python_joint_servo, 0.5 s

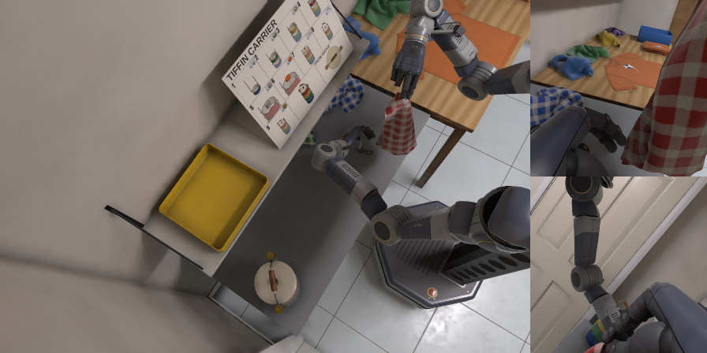R joints 18 41 -15 89 93 -114 -57, 412 -73 458, -13 51 -85, -22 82 52, 0, tips 14 40 125, 25 47 125, 7 52 126, -10 43 56, -22 42 51. L joints 11 40 -43 42 84 -80 -42, 455 -13 178, -62 -34 -71, -48 88 0, 45, tips 15 -17 124, 24 -77 125, 6 -77 125, -10 -40 66, -22 -39 60. Torso joints 792. Base. Camera 296 580 1484, 29 -21 -93, -82 -56 -13
right.servo_j([0.319, 0.721, -0.254, 1.549, 1.630, -1.995, -0.987])
right.gripper.move(0.000)
right.move_thumb(0.014, 0.040, 0.125)
right.move_index(0.025, 0.047, 0.125)
right.move_middle(0.007, 0.052, 0.126)
right.move_ring(-0.010, 0.043, 0.056)
right.move_little(-0.022, 0.042, 0.051)
left.servo_j([0.191, 0.701, -0.755, 0.734, 1.467, -1.389, -0.726])
left.gripper.move(0.045)
left.move_thumb(0.015, -0.017, 0.124)
left.move_index(0.024, -0.077, 0.125)
left.move_middle(0.006, -0.077, 0.125)
left.move_ring(-0.010, -0.040, 0.066)
left.move_little(-0.022, -0.039, 0.060)
torso.move(0.792)
base.move(0.000, 0.000, 0.000)

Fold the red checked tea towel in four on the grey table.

right.servo_j([0.319, 0.722, -0.254, 1.548, 1.630, -1.996, -0.988])
right.move_thumb(0.018, 0.065, 0.115)
right.move_index(0.020, 0.037, 0.121)
right.move_middle(0.005, 0.040, 0.120)
right.move_ring(-0.010, 0.042, 0.056)
right.move_little(-0.021, 0.042, 0.051)
left.servo_j([0.176, 0.703, -0.753, 0.729, 1.469, -1.381, -0.732])
left.move_thumb(0.015, -0.018, 0.124)
left.move_index(0.024, -0.076, 0.125)
left.move_middle(0.006, -0.076, 0.125)
left.move_ring(-0.010, -0.041, 0.066)
left.move_little(-0.021, -0.039, 0.059)
